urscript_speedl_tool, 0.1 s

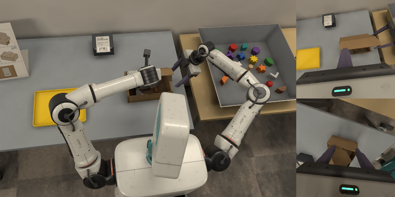R 233 1134 716, -39 92 -3, 26 8 -96, 83. L 37 967 609, -9 85 52, 99 0 16, 0. Base. Camera 1250, 7 89 46, 100 -8 0

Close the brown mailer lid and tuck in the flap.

speedl(in_tool([-0.005, -0.046, 0.085, -0.05, -0.04, 0.25]), a=5) # right
rq_move(89) # right
speedl(in_tool([0.012, 0.135, 0.036, 0.00, 0.00, 0.00]), a=5) # left
rq_move(255) # left
set_base([0.000, 0.000, 0.00])
